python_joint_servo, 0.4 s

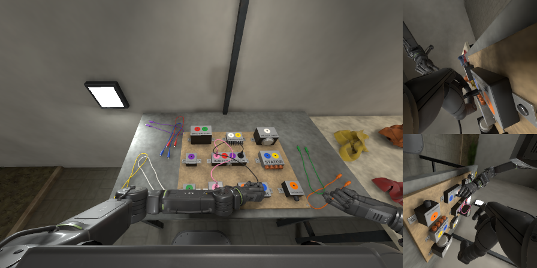R joints -58 33 58 117 -55 70 29, 268 -433 164, 87 5 -50, -6 100 0, 31, tips 12 9 91, 13 70 91, 5 36 62, -8 34 55, -18 32 50. L joints 31 8 -90 99 -14 -29 -23, 330 -232 47, 78 -44 -45, 47 88 -4, 0, tips 13 -30 90, 15 -49 92, 5 -38 53, -8 -36 47, -18 -35 43. Torso joints 820. Base. Head 0 50. Camera 127 -2 621, 64 0 -77, 0 -100 0
right.servo_j([-1.011, 0.570, 1.020, 2.035, -0.957, 1.230, 0.514])
right.gripper.move(0.031)
right.move_thumb(0.012, 0.009, 0.091)
right.move_index(0.013, 0.070, 0.091)
right.move_middle(0.005, 0.036, 0.062)
right.move_ring(-0.008, 0.034, 0.055)
right.move_little(-0.018, 0.032, 0.050)
left.servo_j([0.548, 0.132, -1.567, 1.726, -0.239, -0.514, -0.397])
left.gripper.move(0.000)
left.move_thumb(0.013, -0.030, 0.090)
left.move_index(0.015, -0.049, 0.092)
left.move_middle(0.005, -0.038, 0.053)
left.move_ring(-0.008, -0.036, 0.047)
left.move_little(-0.018, -0.035, 0.043)
torso.move(0.820)
base.move(0.000, 0.000, 0.000)
head.move(0.001, 0.873)

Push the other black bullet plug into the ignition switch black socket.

right.servo_j([-1.011, 0.571, 1.021, 2.035, -0.956, 1.229, 0.516])
right.gripper.move(0.032)
right.move_thumb(0.012, 0.008, 0.092)
right.move_index(0.013, 0.069, 0.091)
right.move_middle(0.006, 0.037, 0.061)
right.move_little(-0.017, 0.033, 0.049)
left.servo_j([0.534, 0.134, -1.564, 1.697, -0.254, -0.489, -0.393])
left.move_thumb(0.019, -0.055, 0.073)
left.move_index(0.022, -0.025, 0.070)
left.move_ring(-0.009, -0.036, 0.047)
head.move(-0.002, 0.874)
